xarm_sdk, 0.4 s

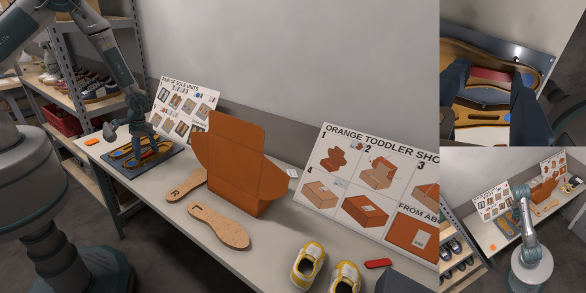R 340 -303 44, -15 5 -99, -94 31 16, 74. Base. Camera -268 -917 613, 78 31 -54, 37 -93 1
arm.set_servo_cartesian([339.5, -303.2, 43.9, 170.7, 0.1, -108.1])
arm.set_gripper_position(695)
base.move(0.0, 0.0, 0.0)

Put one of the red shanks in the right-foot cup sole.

arm.set_servo_cartesian([340.2, -302.9, 38.2, 170.7, 0.1, -108.1])
arm.set_gripper_position(621)
base.move(0.0, 0.1, 0.0)
